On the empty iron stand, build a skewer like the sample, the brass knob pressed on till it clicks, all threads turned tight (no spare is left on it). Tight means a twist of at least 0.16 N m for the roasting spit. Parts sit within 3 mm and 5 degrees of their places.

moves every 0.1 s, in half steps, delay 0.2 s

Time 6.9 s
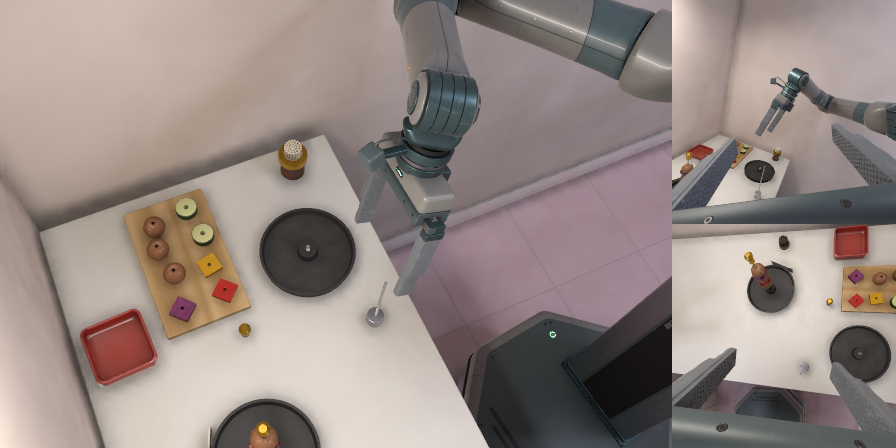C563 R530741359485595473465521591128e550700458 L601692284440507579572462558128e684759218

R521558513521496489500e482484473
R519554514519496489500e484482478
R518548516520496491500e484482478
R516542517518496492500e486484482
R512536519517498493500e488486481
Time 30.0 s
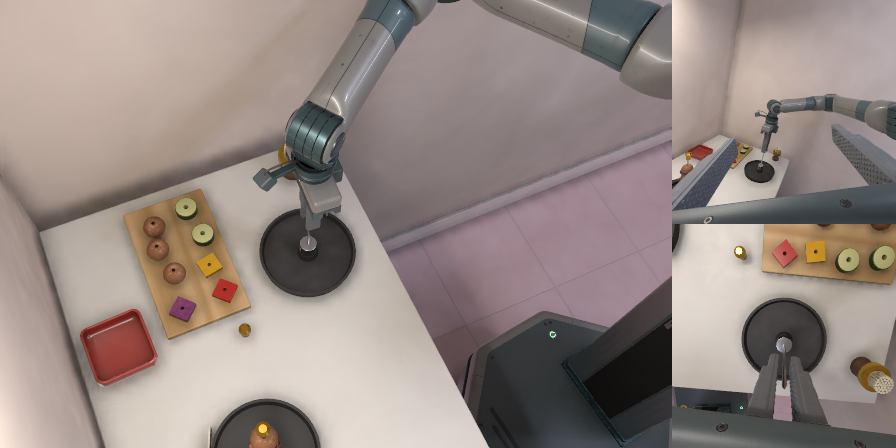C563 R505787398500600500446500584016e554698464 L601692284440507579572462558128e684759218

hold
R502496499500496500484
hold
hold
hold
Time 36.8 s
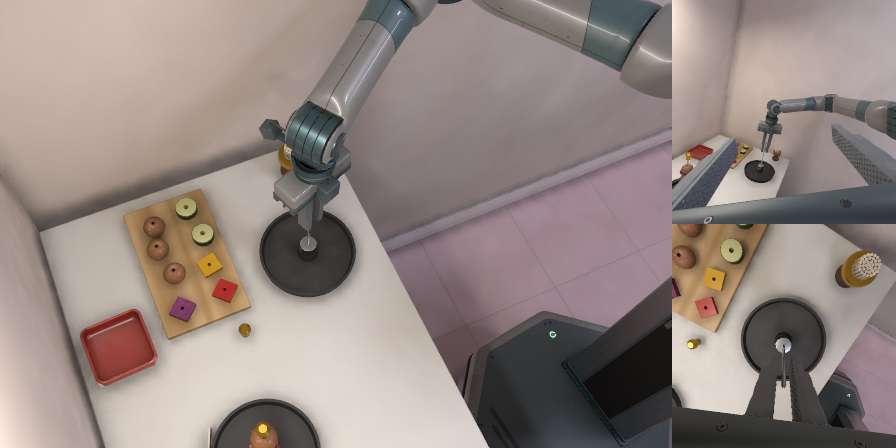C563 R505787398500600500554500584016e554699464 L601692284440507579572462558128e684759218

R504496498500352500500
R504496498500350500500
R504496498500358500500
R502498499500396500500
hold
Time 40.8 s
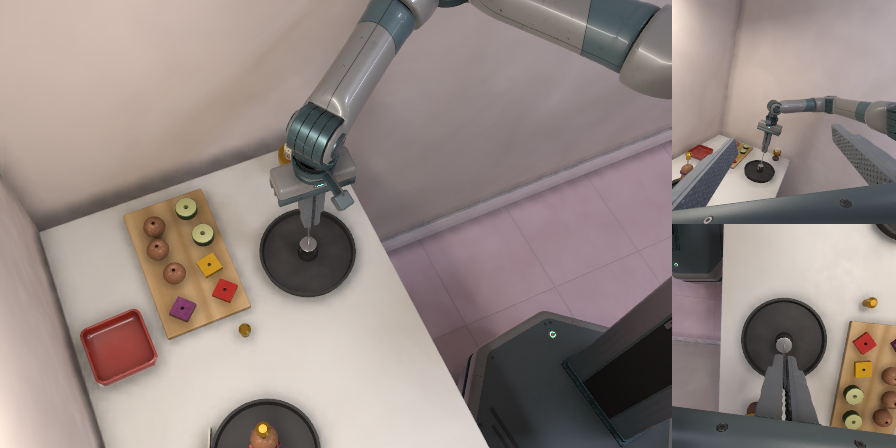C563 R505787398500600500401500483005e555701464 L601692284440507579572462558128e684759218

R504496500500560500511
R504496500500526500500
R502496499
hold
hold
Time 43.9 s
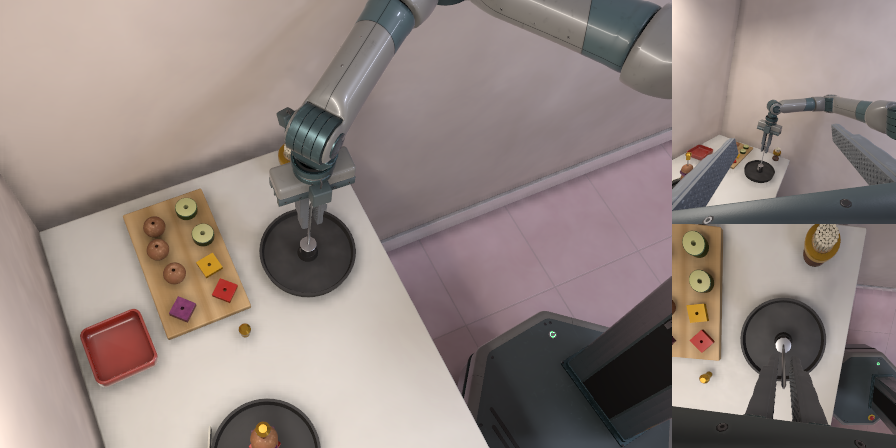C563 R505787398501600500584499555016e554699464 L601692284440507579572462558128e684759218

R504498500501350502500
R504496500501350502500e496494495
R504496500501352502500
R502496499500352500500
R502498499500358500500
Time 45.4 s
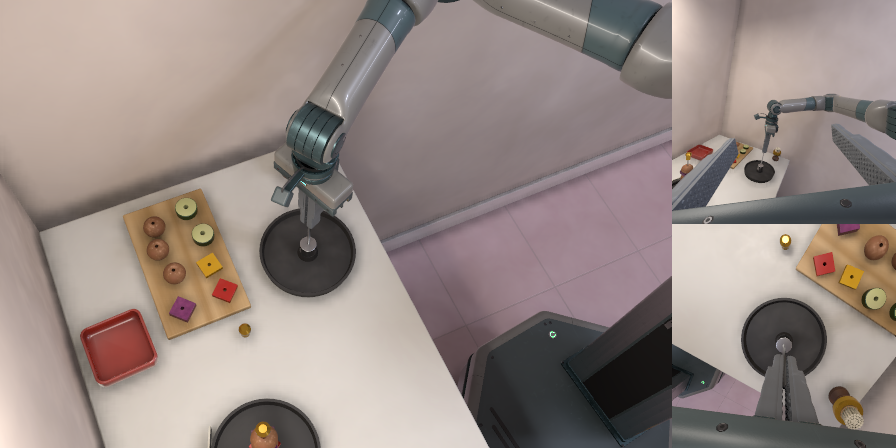C563 R505787398500600500427500568005e554698464 L601692284440507579572462558128e685759219

R504498498500612500500
R502498499500626500500
R503498501500630500500
R503498501500630500500
R503498501500630500500
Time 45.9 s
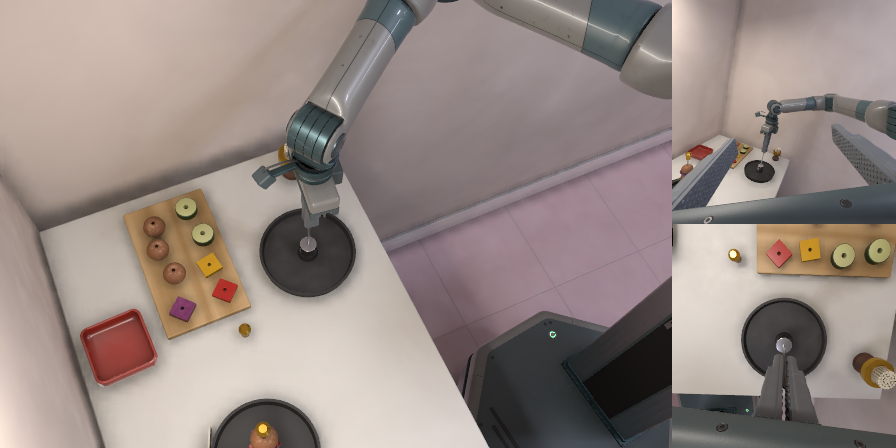C563 R505787398500600500488500599005e554698464 L601692284440507579572462558128e684759218

R503498501500632500500e495500493
R503498501500632500500
R503498501500632500500
R503498501500632500500
R503498501500624500500
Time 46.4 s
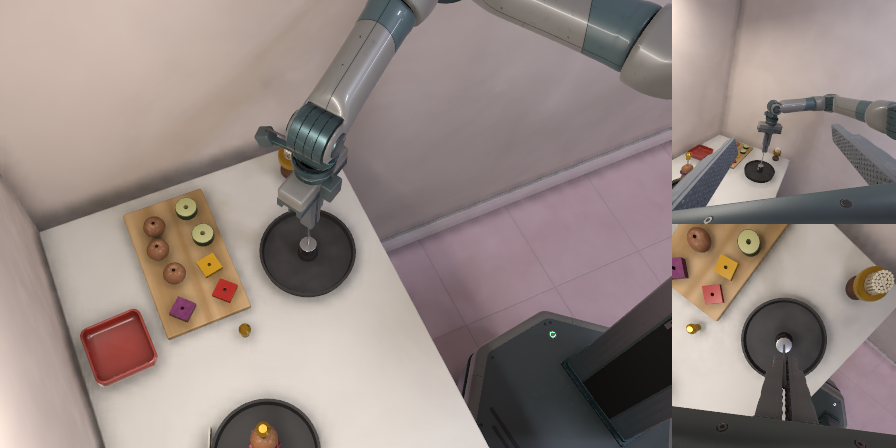C563 R505787398500600500571500570005e554698464 L601692284440507579572462558128e684759218

R503498501500592500500
R504498500500554500511
hold
R504498498500508500500
hold
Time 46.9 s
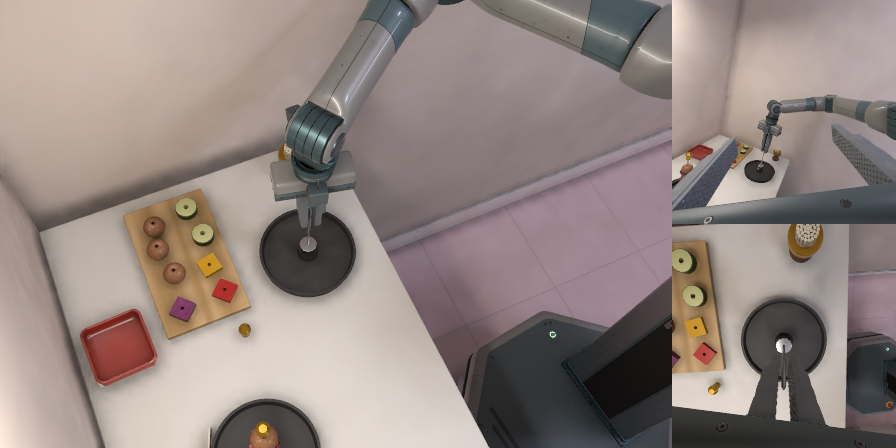C563 R505787398500600500598500518016e554699464 L601692284440507579572462558128e684759218

hold
hold
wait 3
R503496501500456500532
R503496501500410500500
R502496499500372500500e496494495
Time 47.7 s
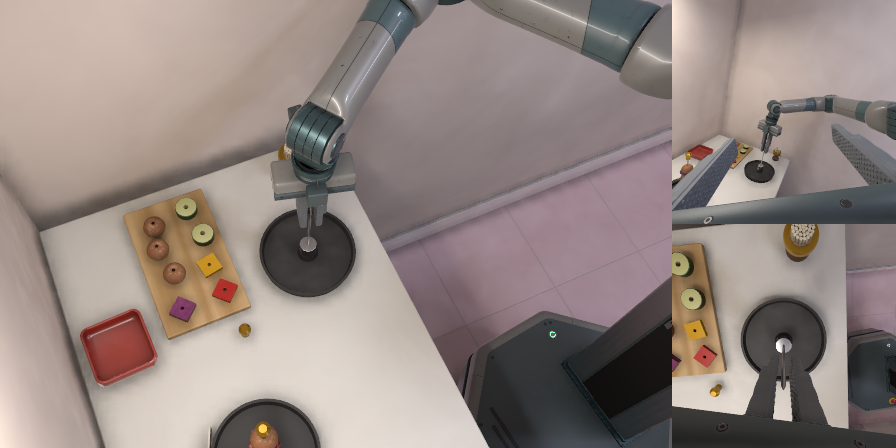C563 R505787398500600500598500518018e554699464 L601692284440507579572462558128e684759218

R502498499500360500500
R502498499500356500500
R503498501501362502500
R503504501501398508500
R500510500503438516500
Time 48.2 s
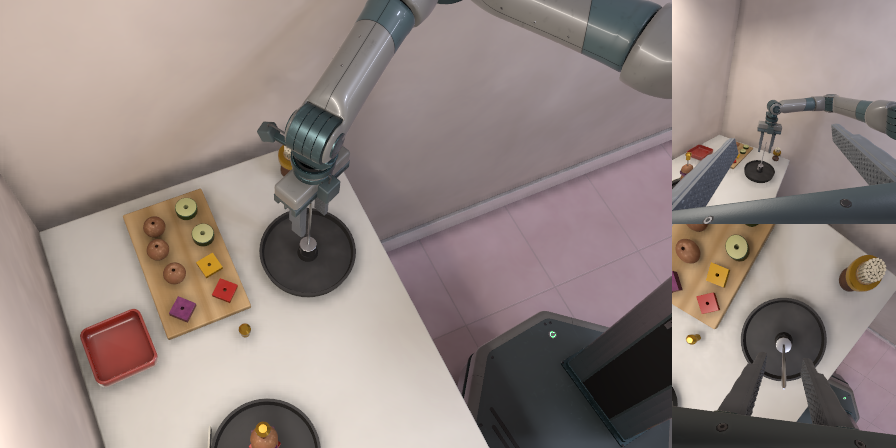C563 R505787398500600500550500587048e554699464 L601692284440507579572462558128e684759218

R500520500500470526500
R498526501500482535500
R498532501500484539500
R497532499499484544500
R497532499499482544500
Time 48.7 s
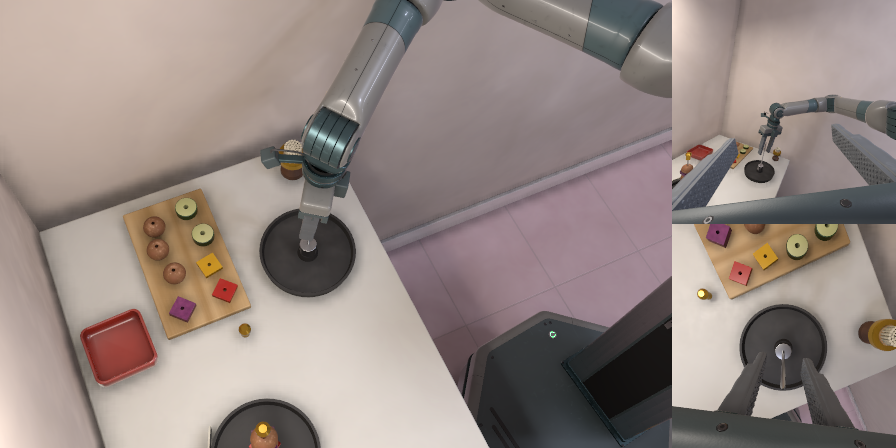C563 R504790398488599500514501599048e556699467 L601692284440507579572462558128e684759218

R497532497499482544500
R497530497499482544500
R497530499500484546500
R499530498500484546500
R498528496500482546500
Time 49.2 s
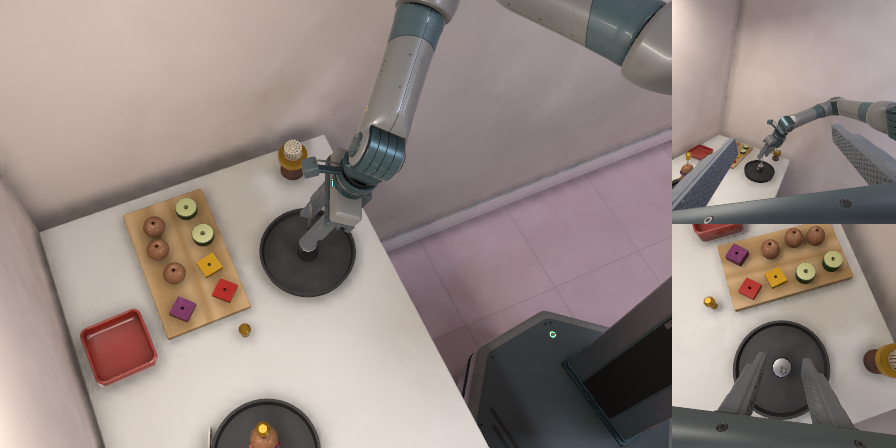C563 R503798398457590497500503600048e562703472 L601692284440507579572462558128e684759218

R500528496499482544500e507526501
R500528496498482542500e505530496
R500532496498486536500e503536492
R501538497499490529500
R501542497501494517500
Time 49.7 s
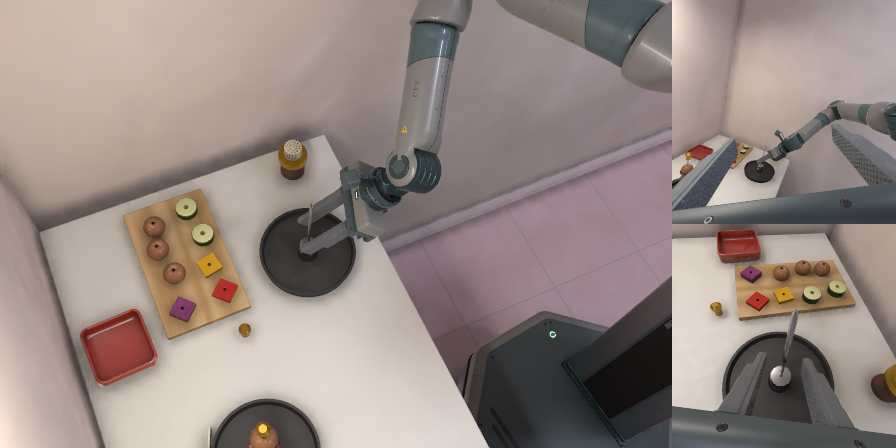C563 R502804398433573490487501599048e564708473 L601692284440507579572462558128e684759218

R502542499
R502530499
R503518501501500502460
R504506498500500500460
R504502500500500500469
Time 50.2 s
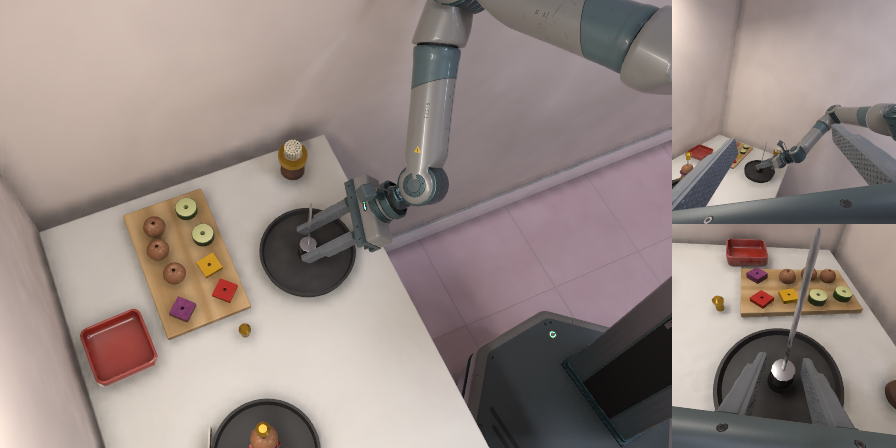C563 R502812397426566488483500599046e564714471 L601692284440508579572462558128e684759218

hold
hold
R503504501500514500500
R503504503500530500500
R502504504500542500500
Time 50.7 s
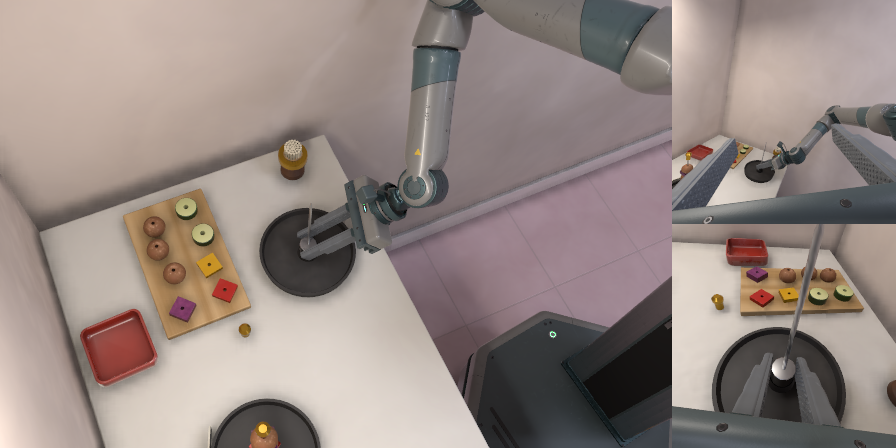C563 R502813397426566488484500599031e564715470 L601692284440507579572462558128e684759218

R502504504499546498500
R504504505499546498500
R504504505499548498500
R504504505499548498500
R504504505499548498500
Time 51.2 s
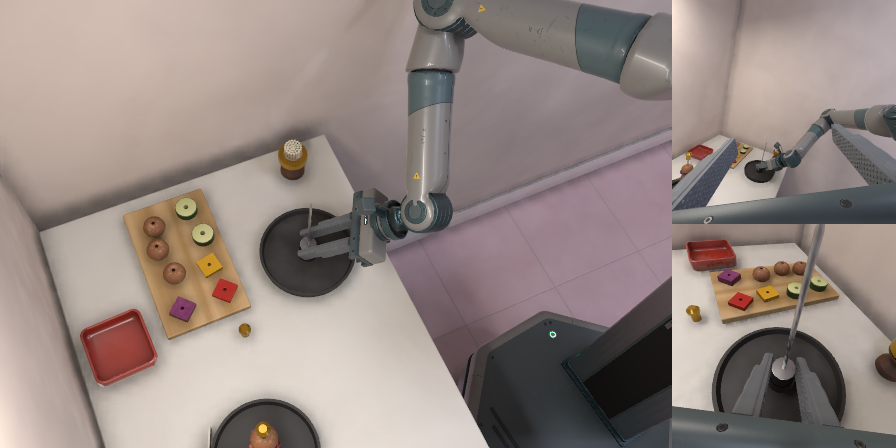C563 R502813398425566509511500599031e560721464 L601692284440507579572462558128e684759218

R504504505499548498500
R504504505500546500500
R504502505500536500500e483522455
hold
hold
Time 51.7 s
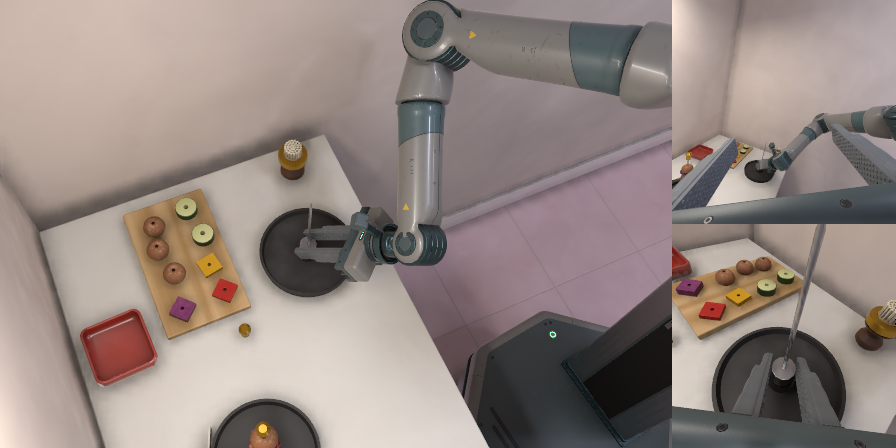C563 R502813399432565534544499590032e555729451 L601692284440507579572462558128e684759218

hold
hold
R503502501499502498515
hold
hold
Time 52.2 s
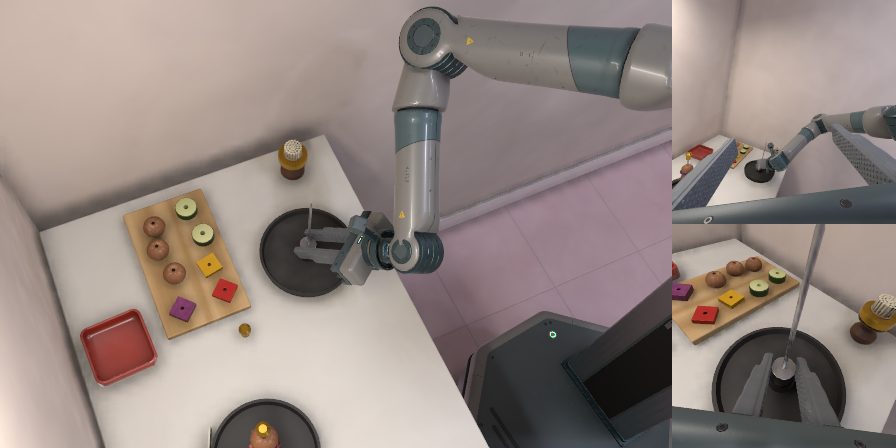C563 R502813399433566535547500588045e555729450 L601692284440507579572462558128e684759218

hold
R511488495
R526474489
R544454477
R564434466
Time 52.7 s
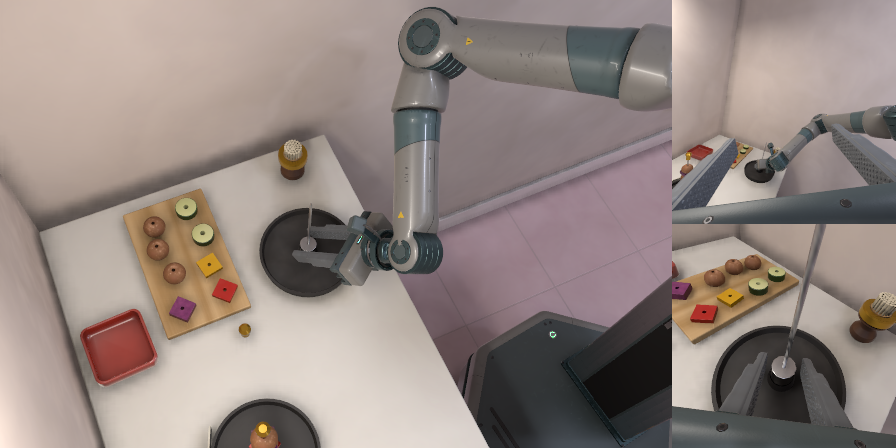C563 R504812398434566536547500588046e555729450 L601692284440507579572462558128e684759218

R555416455498494501500
R521404447499484503500
R474400444501472502500
R433404446501464502500
R408408448501460502500
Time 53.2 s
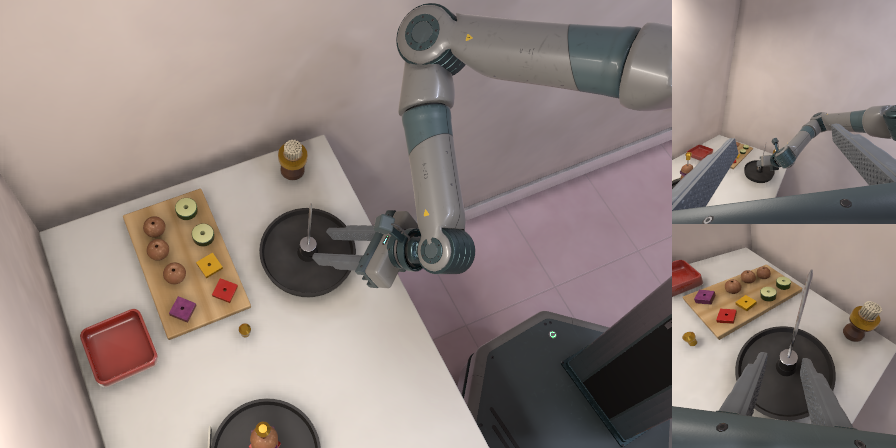C563 R510796389431566530541500591046e553725450 L601692284440507579572462558128e684759218

R397412448499458503500
R395412449500456504500e490434522
R395412449500456504500
R397412448500454504500
R397412448499454503500
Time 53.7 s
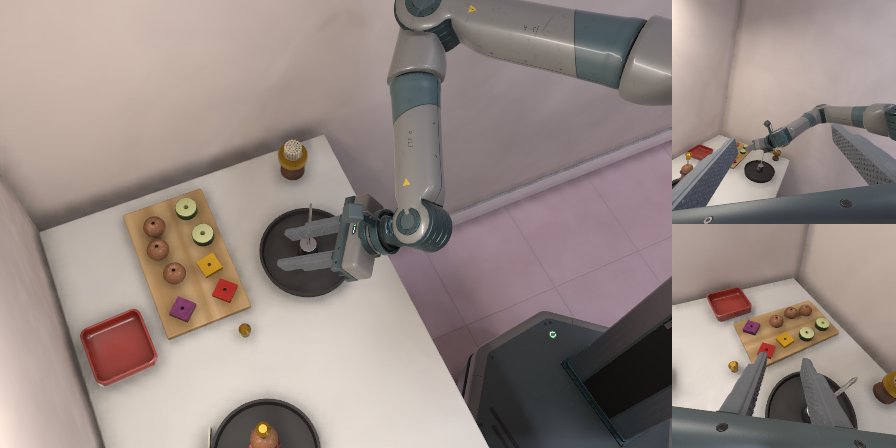C563 R490779379425565510513500599046e550713454 L601692284440507579572462558128e684759218

R399422457499454503500
R402436470499454503500
R414468493497454503500
R429506526497454503500
R450544556497458503500
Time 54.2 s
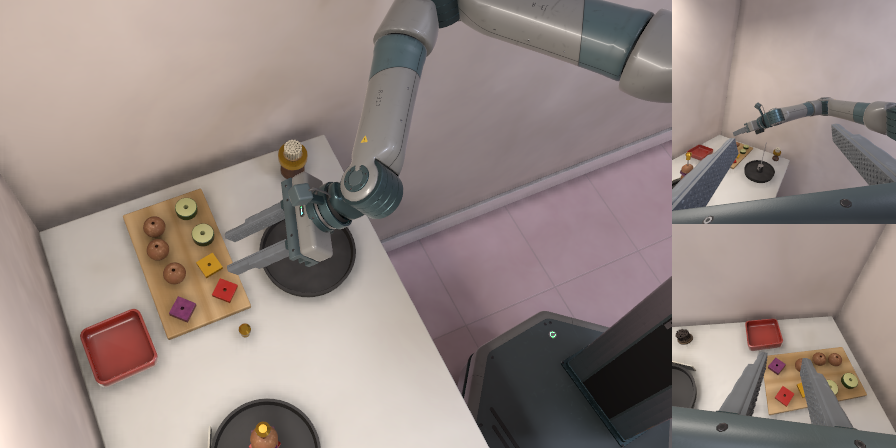C563 R469765371424564486481500598046e551703458 L601692284440507579572462558128e684759218

R469572579499464503500
R486590589499468503500
R495598594499472503500
R497598595499474503500
R499600594501474502500
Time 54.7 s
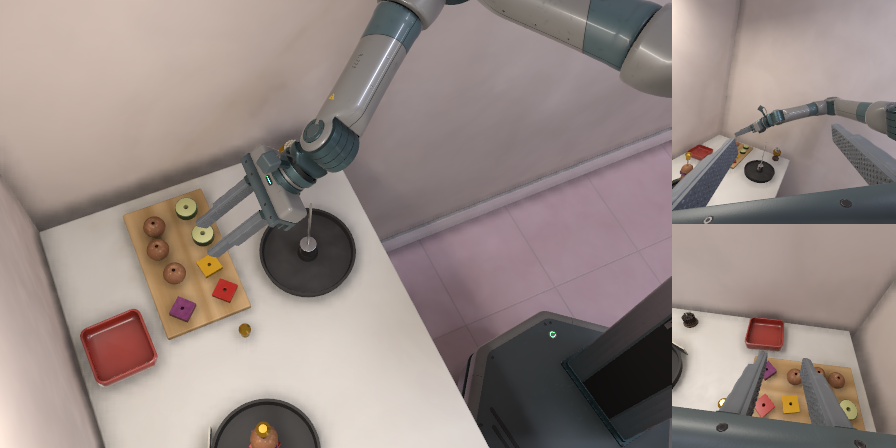C563 R462778385429562466457501590046e559702469 L601692284440508579572462558128e684759218

R500596591501474502500
R499592588501476502500
R501580578500480500500
R500564561500484500500
R502540540500488500500
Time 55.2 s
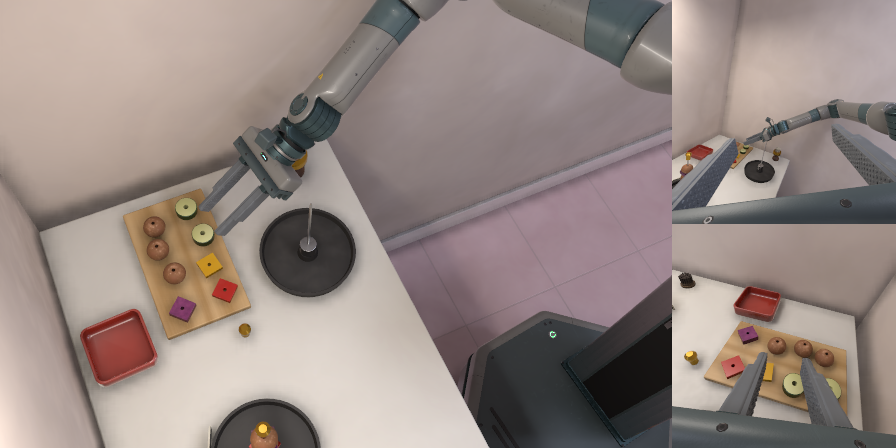C563 R461796402435562455443500582046e562705472 L601692284440508579572462558128e684759218

R502522521
hold
hold
hold
R504496498
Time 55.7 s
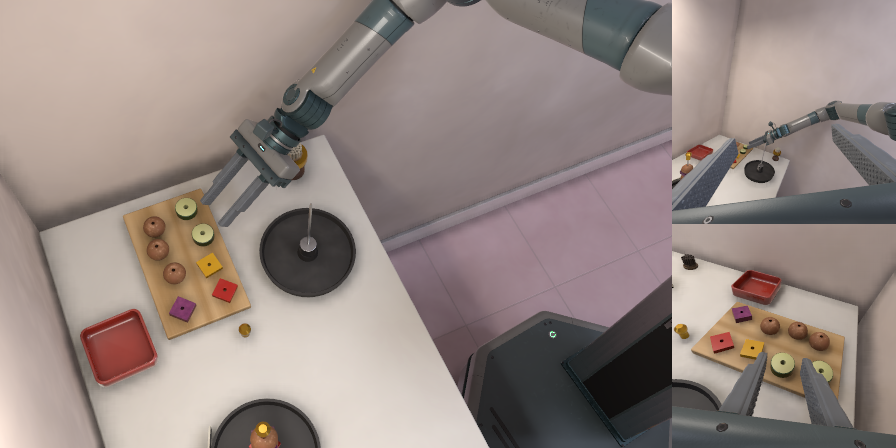C563 R461804409438562451438500578046e561708471 L601692284440507579572462558128e684759218

R500498496
R486508487
R469522474
R462538468
R464548467
R476552480
R488546488
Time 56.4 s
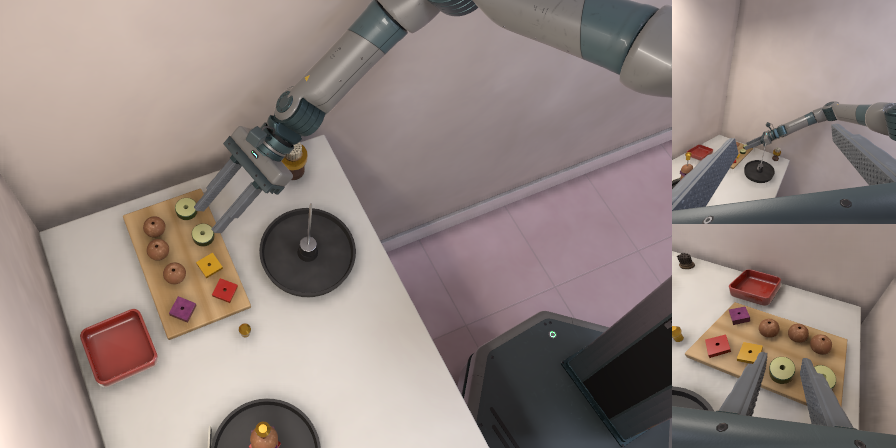C563 R456808405439562451438500578046e557712463 L601692284440508579572462558128e684759218

R498532496
R502516499501502502497
R503506501
R504500498500500500497
R504500498500500500500
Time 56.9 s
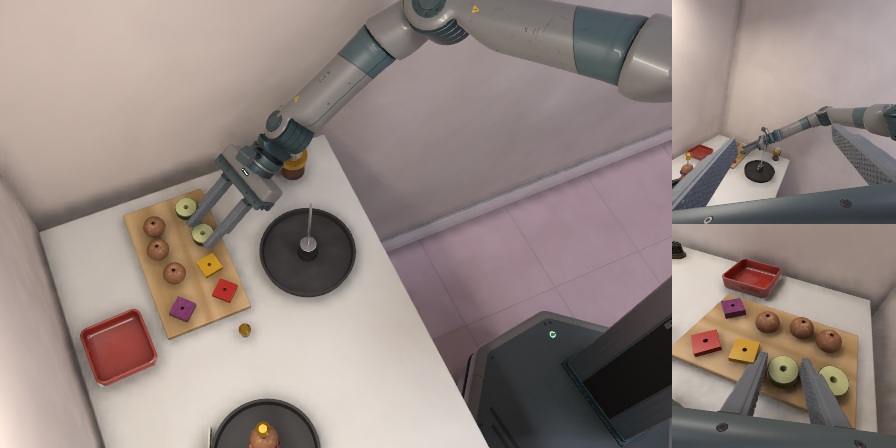C563 R453816403438562451438500579043e556719459 L601692284440508579572462558128e684759218

R504500498500500500497
hold
hold
hold
R504476498
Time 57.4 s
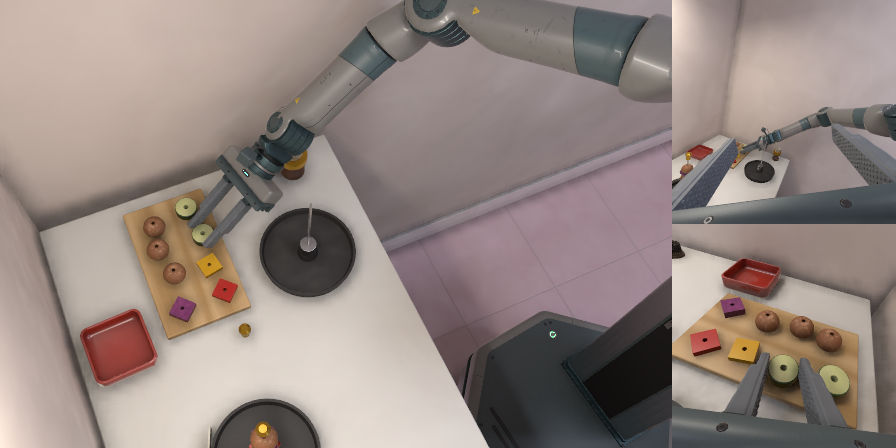C563 R453816403438561451438500579039e556719459 L601692284440507579572462558128e684759218

R504450498
R506412493500502500497
R510388487500506500500
R519374472500514500500
R526372458500522500500
R537376449500528500500
